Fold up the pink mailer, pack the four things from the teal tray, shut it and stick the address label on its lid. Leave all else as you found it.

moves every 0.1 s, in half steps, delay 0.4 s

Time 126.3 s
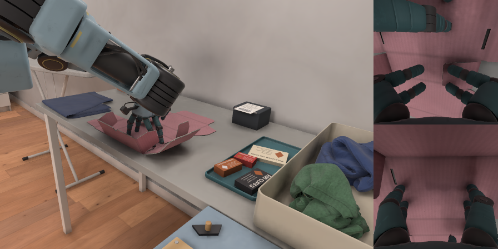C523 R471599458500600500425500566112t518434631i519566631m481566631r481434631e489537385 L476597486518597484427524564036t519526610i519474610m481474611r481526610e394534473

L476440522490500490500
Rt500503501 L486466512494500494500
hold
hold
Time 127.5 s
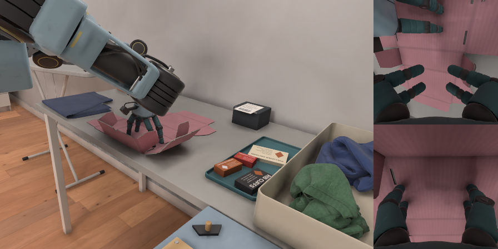C523 R470599458500600500425500566112t519434631i519566631m481566631r481434631e489537385 L472583490523595480428531563036t519526610i519474610m481474611r481526611e386533479

Rt499503502 L364518532516500520500t500501500i500499500m500499500r500501500e394506532
L350534532510500516500t500501500i500499500m500499500r500501500
Rm500497501 L346548528t500501500
Ri500495501 L350558524
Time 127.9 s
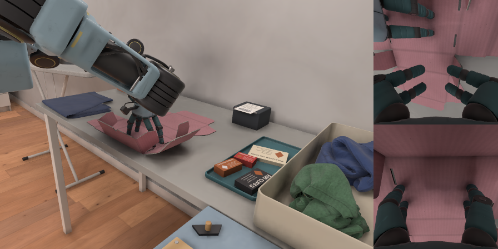C523 R471599458500600500425500566112t519434631i519566632m481566631r481434631e489537385 L462583493517598486427522564033t519525609i519476609m481476610r481524610e379534482

L356560522
Rt500503501 L382558518500500502500
L414552511
L452550505
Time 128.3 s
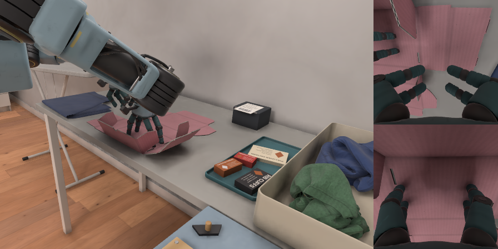C523 R470598458500600500425500566112t518434631i519566632m481566632r481434631e489537385 L437590498511599491425515565034t519525609i519475609m481475610r481525610e357536485

Ri500496502 L482548500
L502534494
Ri500496502m500498501 L512518490
Ri500496501m500498500 L516506486
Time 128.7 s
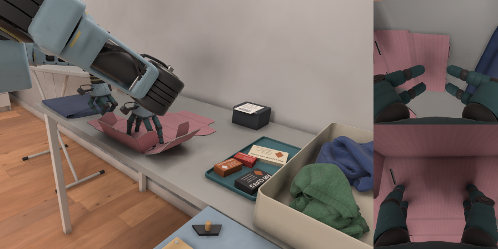C523 R470599458500600500425500566112t518434631i519565631m481566631r481434631e489537385 L421600501511599491425514565034t519525609i519475609m481475610r481525610e342535484

L516504486
Rt500504501 L514494488t500501501
L510482490
Ri500497502 L514466488
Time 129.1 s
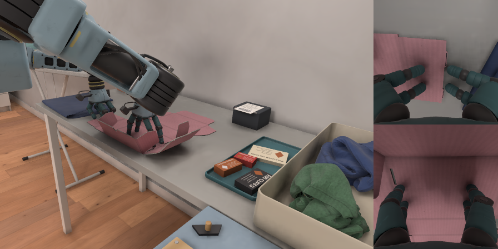C523 R470599458500600500425500566112t519434631i519566631m481566631r481434631e489537385 L421603500511599491425514565033t519525609i519475609m481475610r481525609e343537483

Rt500504501r500509503 L518450484
L528440476t500497498
L539440465
L551448455t500495496
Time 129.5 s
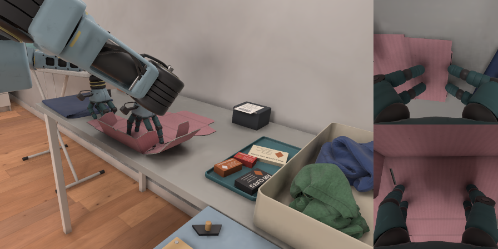C523 R470599458500600500425500566112t519434631i519566631m481566631r481433631e489537385 L422601498510599491426514565036t519527611i519475609m481475610r481525609e344536483

Rm500500501 L555458453t500496497i500499501m500499501r500501501
Ri500499500 L539460467496500496500t500496497
Rm500501500 L508464494494498492500
Ri500499500m500501500r500509503 L470480526488498484500m500499500
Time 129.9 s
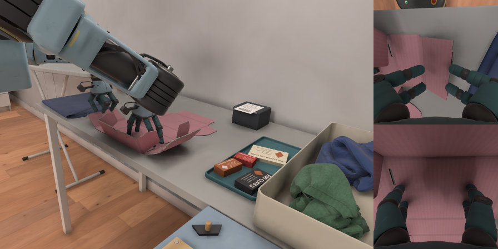C523 R471598458500600501425499566112t519434631i519564632m481564631r481434631e489537384 L427590494510599492426513566036t519527611i519475609m481475610r481525610e346535485

Ri500499500 L441506551482498478500t500501501
Rt499502501 L439544551478500474500t500502501
L455570541478500474500t500502501
Ri500500501m500501500r500507503 L478582522486500480500
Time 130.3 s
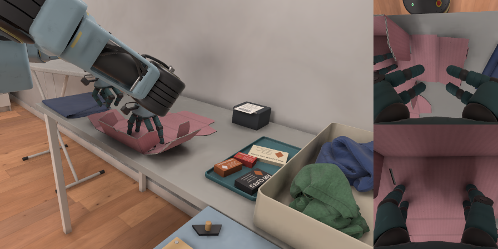C523 R471599458500600500425500566112t519435631i519565631m481566631r481435631e489537385 L428585494515598487426519565034t519524609i519474610m481474611r481526610e347534485

Rt500502502 L496580504
Rt500501501 L520556484
Rr500507502 L539526465
Ri500501500m500502499 L543480463500500500500
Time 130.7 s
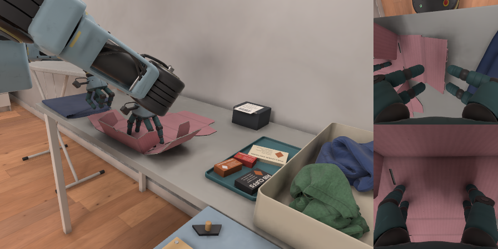C523 R471599458500600500425500566112t518435631i519565631m481565632r481435631e489537384 L421594499526594476430535562035t519526610i519474610m481474610r481526610e337534483

L539440465
Ri500501499 L537418467
Rm500502499 L541412463
L551418455496500496500
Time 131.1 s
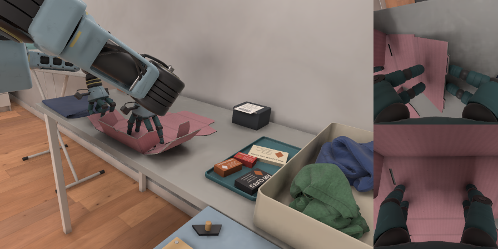C523 R471598458500600500425500566112t518434632i519565632m481565632r481434631e489537384 L426600495528593476430537561035t519526610i519474610m481474610r481526610e340538481

L557428451492500492500
Rt500501500 L557444449490500488500
Ri500502499m500503499r500506502 L557456451488500486500e530504504
L551470455488500488500t500501500
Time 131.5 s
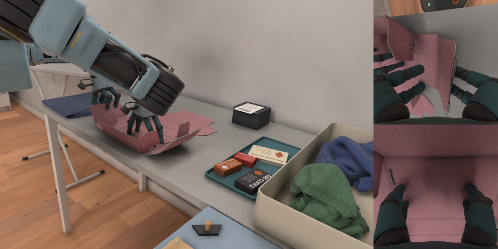C523 R471599458500600500425500566112t518434631i519565631m481565631r481434631e489537385 L433586489529593476431538561036t519526610i519474610m481474610r481526611e343536483

L547478459490500490500t500501501
L537472467496500496500
L530462474504500504500
Rt500500501 L528446478512500512500
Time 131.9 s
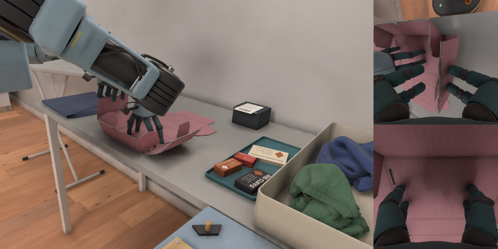C523 R471599458500600500425500566112t518434631i519565631m481566631r481434631e489537385 L442577481535589470433546559036t519526610i519474610m481474610r481526611e349537484

L528436478514500518500
L522448484512500514500
Ri500502500 Lt500499499
Rm500503499
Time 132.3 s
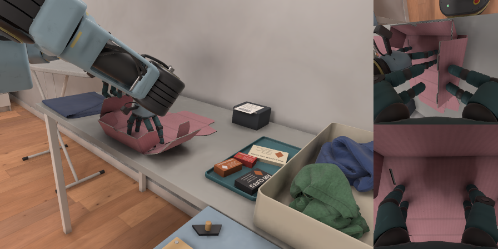C523 R471599458500600500425500566112t518434631i519566631m481566631r481434631e489537384 L448571476534589471433545559037t519527611i519474610m481474610r481526611e355536485

Rt500500499r500505502
hold
L500500500
Ri500502499 L508508512504500502500t500499499i500502499m500502499r500498499
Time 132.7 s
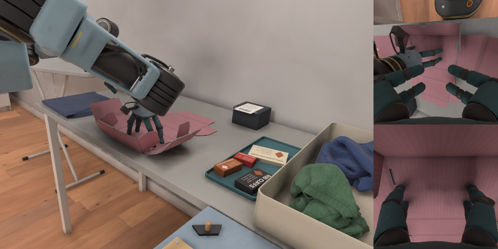C523 R471599458500600500425500566112t519434632i519566631m481566631r481435631e489537385 L450565474528593476430537561036t519526611i519474610m481474610r481526610e361534486

L525524540514498506500t500497499i500505498m500505498r500495498
Rm500501499 L545542571526498510500t500499499i500502499m500502499r500498499
L562556599536496513500i500499500m500499500r500501500
L572564613542496515500t500501500m500498500r500502500
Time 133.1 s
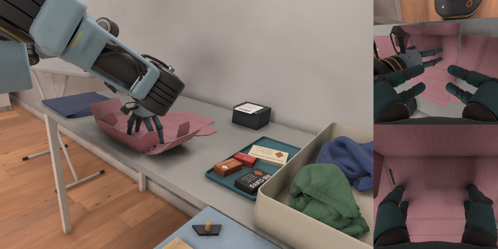C523 R471599458500600500425500566112t519434631i519566631m481567631r481434631e489537385 L451565474528593476430537561035t519526610i519474610m481474610r481526610e361534486

L576568619546494517500
L568570609544496515500
L553570587536496511500
L533570559526498508500
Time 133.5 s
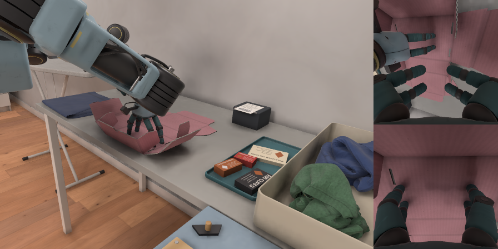C523 R471599458500600500425500566112t519434631i519566631m481567630r481434631e489537385 L460573489522597492427522565033t519525609i519476609m481475609r481525609e373532485

Rm500500501 L517572534
Rt500500501 L506566516t500490500i500510500m500511500r500490500
L502546506t500497499i500504499m500504499r500496499
Rm500499500 L500526502t500497500i500502500m500503500r500497500
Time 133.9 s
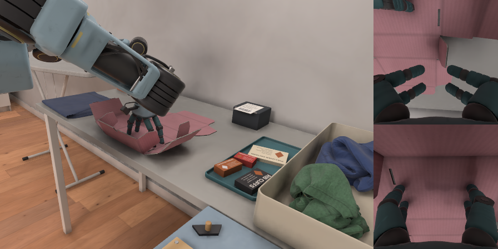C523 R471599458500600500425500566112t519434631i519566631m481567630r481434631e489537385 L469585504514598512425502566034t519525609i519475609m481475609r481525609e387529481

Rm500499500r500505502 L498514500t500495500i500505500m500505500r500495500
L498508500t500495500i500505500m500505500
Lt500495500i500505500m500505500r500495500
Rt500501500 Lt500495500i500505500m500505500r500495500
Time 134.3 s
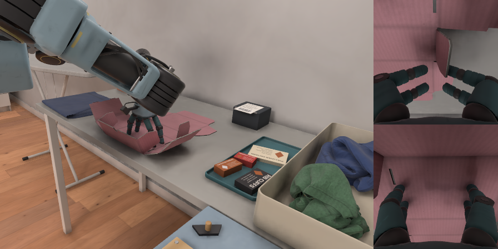C523 R471599458500600500425500566112t519434631i519566631m481567631r481434631e489537385 L470594506513598515425500566025t519520609i519480609m481480609r481520609e390531478

L500502500t500495500i500505500m500505500r500495500
Rm500499501 Lt500495500i500505500m500505500r500495500
Rt500501500 Lt500495500i500505500m500505500r500495500
Lt500495500i500505500m500505500r500495500
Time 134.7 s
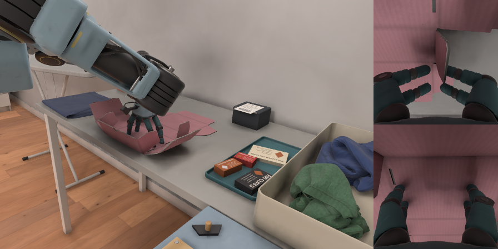C523 R471599458500600500425500566112t519434631i519566631m481567631r481434631e489537385 L470595506514598516425500566013t519514609i519485609m481485609r481515609e389531478

Ri500502500 Lt500495500i500505500m500505500r500495500
Rm500498501 L498496498502500498500t500500499i500503500m500505500r500495500
L492486492504500496500t500497497i500506495m500505496r500495496
L484480484506500494500t500493493i500511490m500509491r500491491
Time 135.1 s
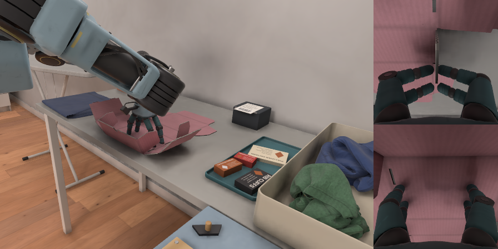C523 R471599458500600500425500566112t519434631i519566631m481567631r481434631e489537385 L470595506514598516425500566001t519508609i519491609m481491609r481509609e389531478

Ri500502499 L480476478508500492500t500490491i500514486m500513487r500487487
L478474474510500492500i500513488m500512489
L476476472510500492500i500514489
L476480470510500492500t500491494r500488490
